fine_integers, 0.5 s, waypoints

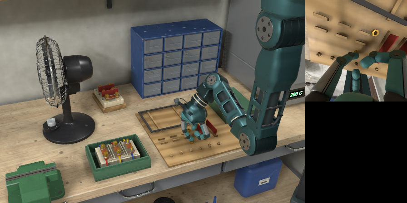R 340 -98 36, 0 0 -100, -69 -72 0, 10, tips 0 0 153, 17 10 113, -17 10 112. Base. Camera -112 836 833, 48 -70 -53, -82 -57 2
34011,-9845,3632,29144,-11654,63,985,0,18,15256,1717,991,11253,-1703,984,11245,0,0,0

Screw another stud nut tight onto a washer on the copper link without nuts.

33992,-9611,6271,29178,-11662,-21,1016,0,-20,15321,1733,985,11245,-1720,978,11238,-26,2,-3
